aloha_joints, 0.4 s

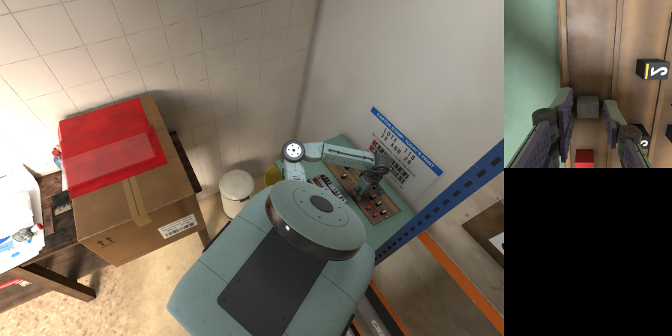R joints -50 107 86 114 -107 -87 -129, 660 -66 34, 0 0 -100, 91 -42 0, 30. Torso joints 597. Base. Camera -184 -56 1209, 45 35 -82, 62 -79 0
[-0.880, 1.865, 1.504, 1.997, -1.865, -1.512, -2.252, 0.25, 0.597, 0.000, 0.000, 0.000]

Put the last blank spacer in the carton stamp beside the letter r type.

[-0.879, 1.864, 1.505, 1.998, -1.864, -1.511, -2.253, 0.14, 0.597, 0.000, 0.000, 0.000]
